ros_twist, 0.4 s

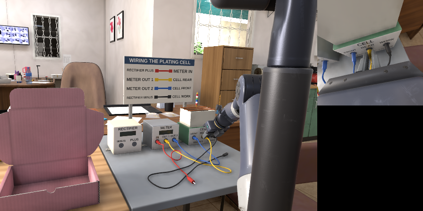R 665 -258 52, 73 2 -69, 2 -100 -1, 12. Base. Camera -258 402 396, 90 -39 -18, -39 -92 3

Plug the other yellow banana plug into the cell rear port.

twist: {linear: {x: 0.024, y: 0.000, z: -0.001}, angular: {x: 0.00, y: 0.00, z: 0.00}}
gripper: {position: 0.000}
cmd_vel: {linear: {x: -0.001, y: 0.000}, angular: {z: -0.001}}
